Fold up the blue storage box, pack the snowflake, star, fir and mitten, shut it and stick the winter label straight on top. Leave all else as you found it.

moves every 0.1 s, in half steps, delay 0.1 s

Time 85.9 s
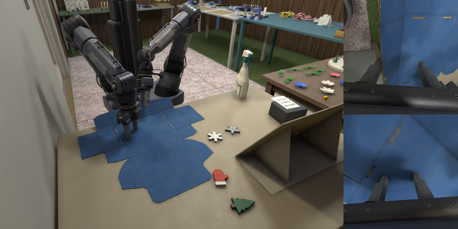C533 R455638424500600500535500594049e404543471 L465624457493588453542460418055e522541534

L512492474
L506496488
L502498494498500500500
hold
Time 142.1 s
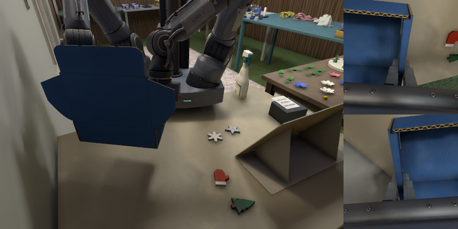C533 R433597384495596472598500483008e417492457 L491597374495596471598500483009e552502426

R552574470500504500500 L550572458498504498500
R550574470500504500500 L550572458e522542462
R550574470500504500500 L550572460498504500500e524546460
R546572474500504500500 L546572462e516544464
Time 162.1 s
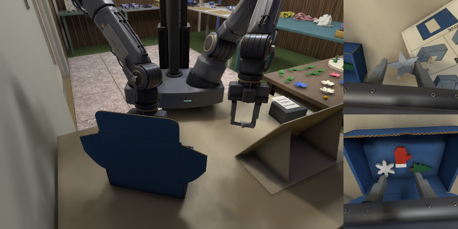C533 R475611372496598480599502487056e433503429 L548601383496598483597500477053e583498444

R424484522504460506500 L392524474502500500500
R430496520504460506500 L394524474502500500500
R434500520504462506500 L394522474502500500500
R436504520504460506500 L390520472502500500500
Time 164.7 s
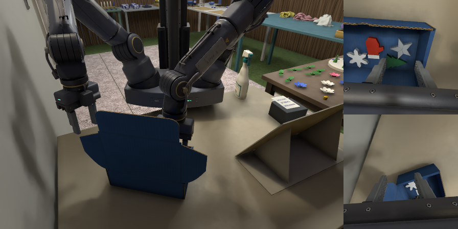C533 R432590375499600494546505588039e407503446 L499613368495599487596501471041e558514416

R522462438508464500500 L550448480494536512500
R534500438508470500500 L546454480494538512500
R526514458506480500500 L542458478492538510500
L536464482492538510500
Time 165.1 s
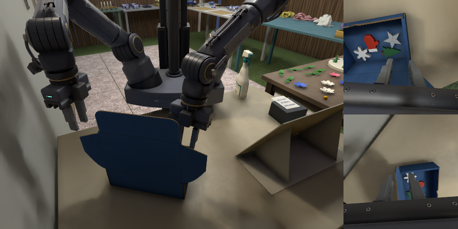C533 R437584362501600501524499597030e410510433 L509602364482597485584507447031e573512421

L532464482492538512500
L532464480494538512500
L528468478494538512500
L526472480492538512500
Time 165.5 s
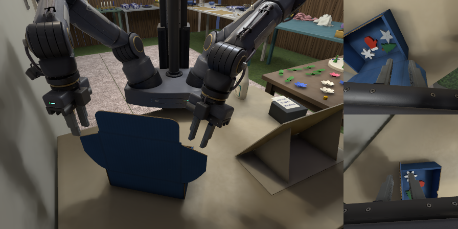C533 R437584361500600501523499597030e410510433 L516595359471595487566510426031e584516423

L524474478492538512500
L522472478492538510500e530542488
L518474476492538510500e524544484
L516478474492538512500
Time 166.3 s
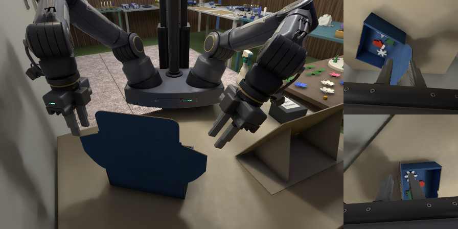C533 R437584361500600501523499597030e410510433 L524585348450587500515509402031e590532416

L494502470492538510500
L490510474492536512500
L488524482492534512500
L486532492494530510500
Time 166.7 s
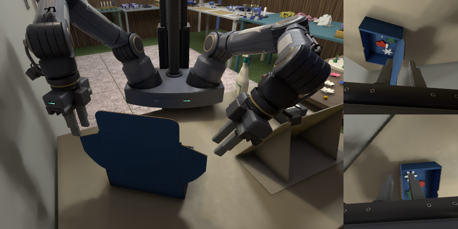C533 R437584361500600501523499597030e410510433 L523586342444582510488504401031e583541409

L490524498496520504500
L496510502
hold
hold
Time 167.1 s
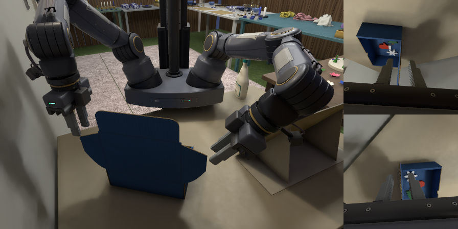C533 R437584361500600501523499597030e410510433 L521590341443581515476501403031e580544407

R500524500 L484520504500498500500
R500548498500502500484 L472538506500498500484
R498556498 L470544508
R498540500498500500500 L476532508
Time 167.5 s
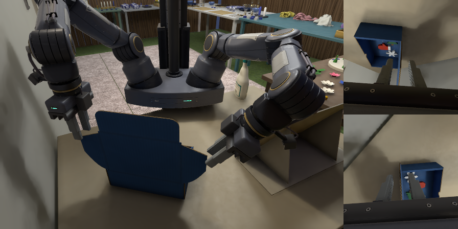C533 R437591361500600502524498597029e410513431 L518595342443581515477501403031e580547406

R498524502 L486518506
L494506502
L498500502
R498500502500500500486 L498500502500500500486
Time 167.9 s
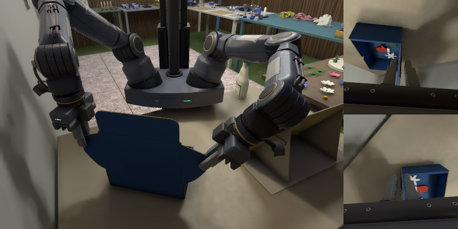C533 R437595361500600501523499597014e409513431 L516598342443581514477501403015e580547406

hold
hold
hold
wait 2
R500500510500516500500 L500500510500484500500
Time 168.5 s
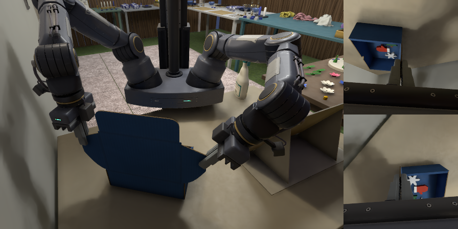C533 R437595361500600501523499597002e409513431 L516598342443581514477501403002e580547406

R504500516500532500500 L500500516500468500500
R506500520498538500500e502490510 L500500522498462500500e558476536
R506500518498540500500e502492510 L500500520498460500500
R508500518498540500500 L498500522498462500500
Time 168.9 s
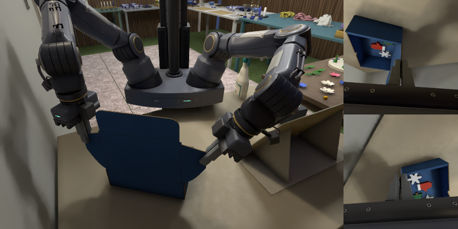C533 R438595364500600500546500589002e410511433 L516598346441581499502500400002e591542413

R508500518498538500500 L496500520498462500500
R510500520498540500500 L494500522498460500500
R512500518498540500500 L494500522498460500500
R512502516496538500500 L494500520496462500500
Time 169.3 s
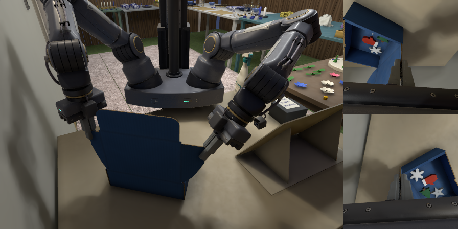C533 R440595367500600498569502572002e412507436 L516598350443580481530499405002e596533420

R512502516496538500500 L492500520496462502500
R514502518496540500500 L490502522496462502500
R514502516494540498500 L488502520496462502500
R516502516494538498500 L488504520496462502500
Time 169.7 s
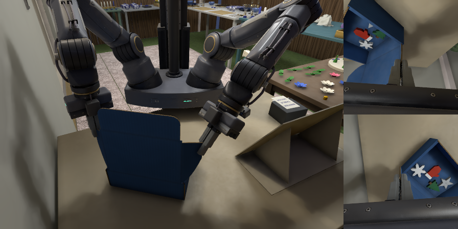C533 R443595371499600495587504550002e414504439 L514599354449578464555497417002e593519426

R516504514494538498500 L488504520494462502500
R514504512494534498500 L488504516496468502500
R512504510494528498500 L488504514496474502500
R512502508494526498500 L488506514498474502500
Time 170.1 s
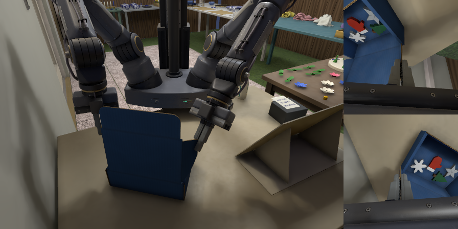C533 R446596373498600491596505527002e417501441 L513599357458575450573496432002e576504431

R512504508494524498500 L488506514498474502500
R510504508494524498500 L488506512498476502500
R512504508494524498500 L488506512496476502500
R514504508492528496500 L484508514496470504500
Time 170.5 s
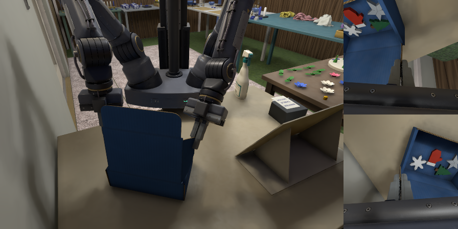C533 R449597374497599487599504509002e419499442 L511600359466572440585496447002e550494437

R516506508490534496500 L482508514494464506500
R518506510488538496500 L480510514494462506500
R518508510488538494500e512490504 L482510514492464508500
R514514512480528498500e514486510 L488516518484474508500
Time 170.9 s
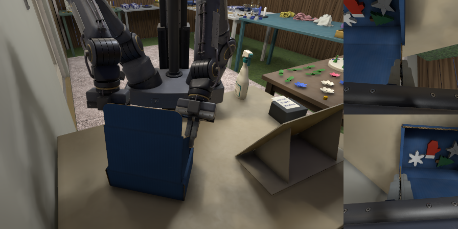C533 R453598376495598481599502483002e422497443 L508601362479567429596500471002e521495445

R510520518470518502500 L492524522474484508500
R506526524466508504500 L498528522470492508500
R504526524466502506500 L500528520470496506500
R504528522466500506500 L502528518470498506500
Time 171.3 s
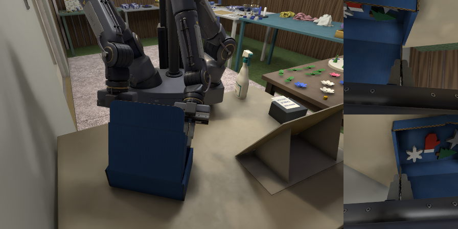C533 R455602379489591460597500475002e429492447 L508605366480548415598502479002e502506445

R502528520470500506512 L502528516470500504500
R500530520470502506500 L500528514470500504500
R500532520468502506500 L500530512470498506500
R504524512476500502500 L500522508478498504500
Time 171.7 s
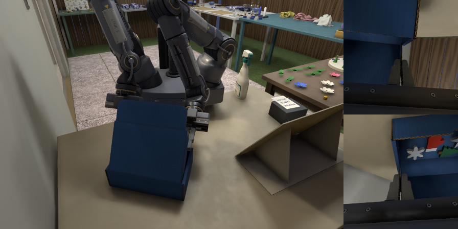C533 R455608384485579440597500475014e436493442 L508611368479527406598502479002e490525439

L498512504490500502500
L498504502498500500500
hold
hold
R498500502
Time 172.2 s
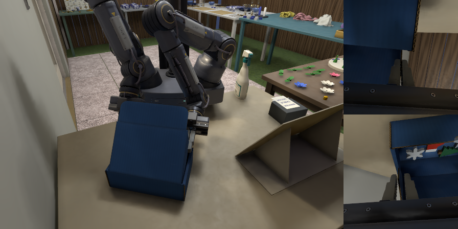C533 R456610384485576436597499475014e436495439 L509612369479522405598501478002e488529438

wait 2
R498496506
R500468526500498502500
R500438544502494504500
R486426538508486508500 L498502502
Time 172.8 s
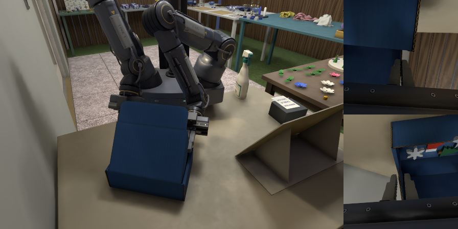C533 R456605387485576436597500477014e435490448 L509612369479522405598501478002e488529438

R472432518516478514500
R470442502520472516500
R478450494522470514500
R488458488522470512500
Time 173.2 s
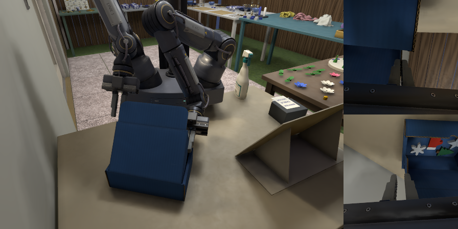C533 R452591390487581443599510493014e427485467 L509612369479522405598501479002e488529438

R494464486522470512500
R498468486524470512500
R498466486524470512500
R500468486524470510500
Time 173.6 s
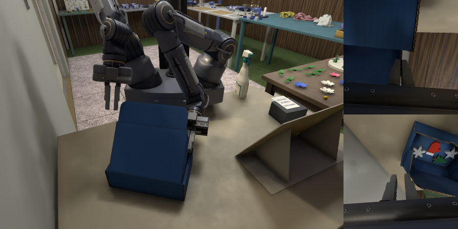C533 R451583387491589455597518516014e425486469 L509612369479522405598501479002e488529438

R504470486522470510539
R524480480520468510500
R544488476516466510500
R564494472514464510500
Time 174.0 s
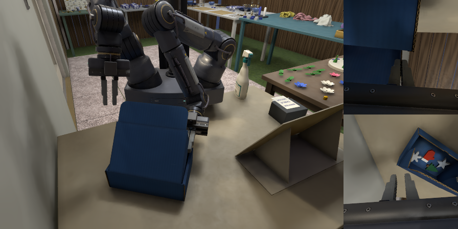C533 R454578383494594468590520540029e426487463 L509612369479522405598501479002e488529438

R572498472512464508500
R576502470512464508500
R574504472512464508500
R566508482512464508500
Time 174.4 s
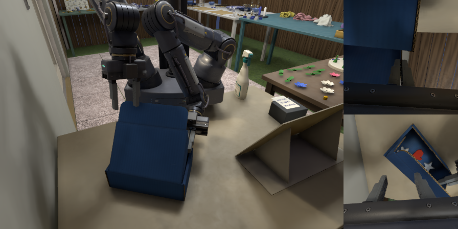C533 R469577376495597475575520563053e432490449 L509612369479522405598501479002e488529438

R554518494510464506500
R538532510506464506500
R524544522504462506500
R516552522504462506500
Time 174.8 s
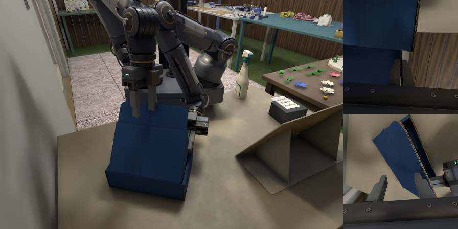C533 R479582376496598481555519582053e436493442 L509612369479522405598501478002e488530438

R512560514504462506500
R508564498502462506500
R502564486504466506500
R496556476514478500500
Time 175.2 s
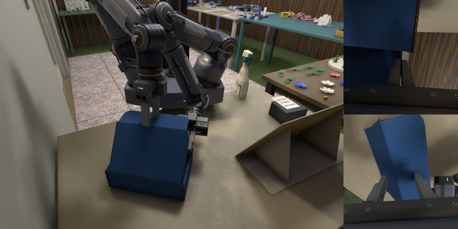C533 R482593377496598483529517594054e437497435 L509612369479521405598501479002e488530438

R492548472526488496500
R490536472532498494500
R490528476534500492500
R492518486520500494500
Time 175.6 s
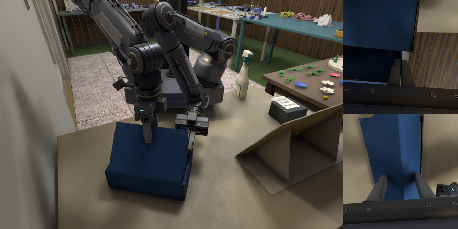C533 R482601372500600503522497598054e437508423 L509612369479522405598501478002e488530438

R494512494506502498500
R496506498
hold
L498502502502500500511
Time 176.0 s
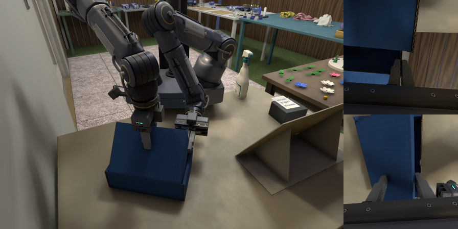C533 R481602371502599510521490597054e437510421 L509612369479522405598501479002e488530438

hold
hold
L498500502
hold
hold
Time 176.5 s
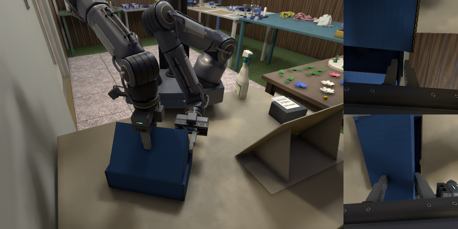C533 R481602371502599510521490597054e437510421 L508612369479522405598501479013e488529438

hold
hold
L500498508
L508490536500498500500
R496506500496500500500 L520482562
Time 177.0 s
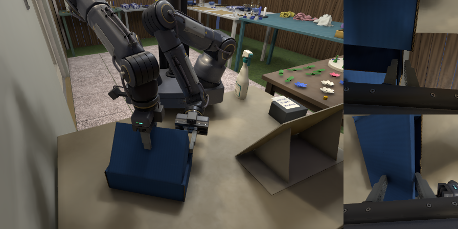C533 R481602371502599510521490597054e437510421 L509611372479523405598501479013e488528439

R496516508482500504500 L548486550
R498526514468502506500e502472526 L570490520500498500517
R498532516462502508500 L560482494504496498500
R498534516462502508500 L534470482508494494500
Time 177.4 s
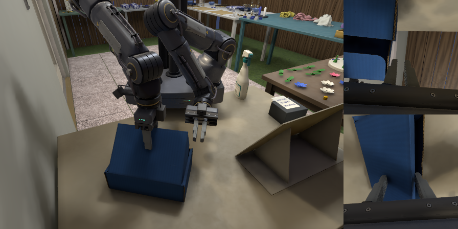C533 R482606373498600493522508597054e438505426 L521608377481524405598501481013e491527435

R498536516462500508500 L518462478510494492500
R498536514464500508500 L516462478512494494500e526432536
R500536512464500508500 L516462478512492494500e528436538
R500534512470500506521 L516462478510492494500e532438538
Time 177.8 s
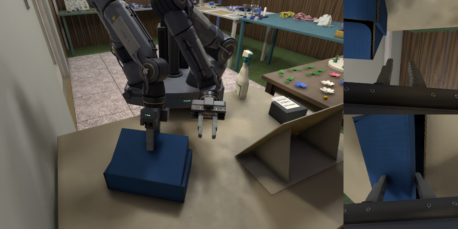C533 R482613375492594466521535591055e449500431 L525600372487532406599498485030e497513442

R500520512496500500500 L516462480510494494500e536442538
R500504512524500496500 L516462480512494494500
R498498512538500492500 L516460478512492492500
R500500512542500490500 L516460478512492492500
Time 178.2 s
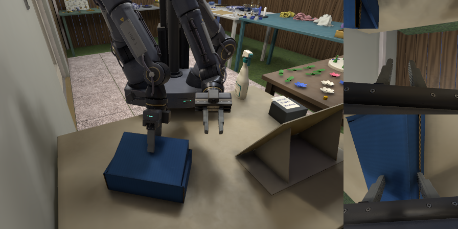C533 R482615378494596473521528594075e446501429 L528592367493540409599494490030e505501451

R502510516540500492500 L516460478510494494500
R504522518534500492500 L516462478510494494500
R502536516524500494500 L516464478512492494500
R500540512516500496500 L514464480510492494500
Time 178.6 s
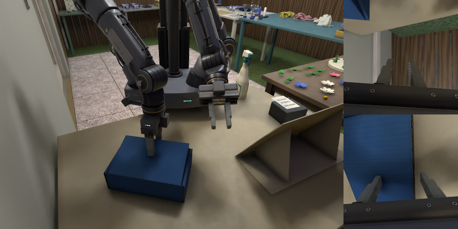C533 R483618380499600496522504597076e440509423 L532584362499548412599490494030e513494457

R500528508 L510476488506496496500
R500514506
hold
R500512506506500498500 L498500502
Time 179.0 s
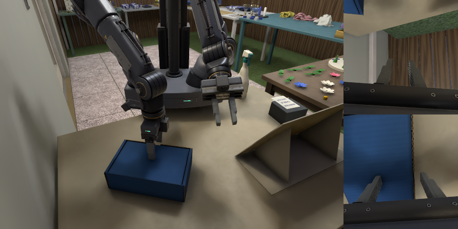C533 R483621380499600497522503598076e440510421 L533581360502550414599489495030e515492459

hold
hold
R502472512504500498460 L514478526508510500500
R504438518504500498460 L530456552514518500500
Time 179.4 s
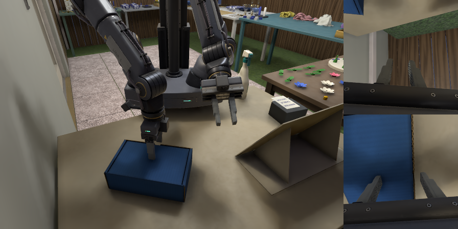C533 R483619381500600499522501598076e439509422 L534580362500552415599489493030e520489461

R504442514502500500460 L540446568516522502500
R498478506 L534452562516522502500
R498498500502500500460 L524470540512514500500
R498500500500500500464 L508488518506506500500
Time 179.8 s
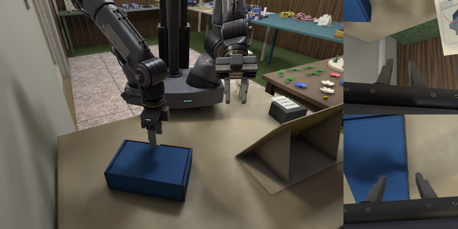C533 R484612382500600500522500598043e438506425 L542570374487560421597492478030e555481477

hold
hold
R500500502
hold
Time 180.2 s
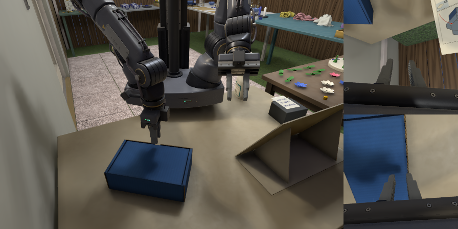C533 R484612382500600500522500598022e438506425 L542570374487561422597492477030e557481477

hold
hold
B497500503
B486499515
B471497531
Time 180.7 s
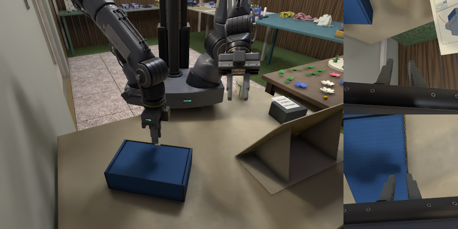C533 R486612384500600500520500598022e439506426 L544570376488561422597492479030e557481480

B457494547
B448492557
B444492561
B447493558
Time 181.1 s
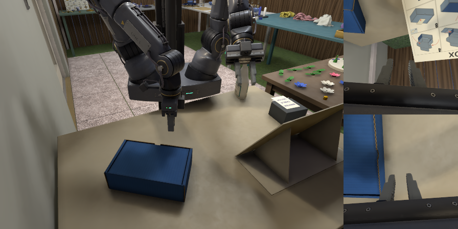C533 R500611404500600499505501600022e448506438 L559570405500561421599492494030e556481509

B454494551
B467495536
B482498520
hold
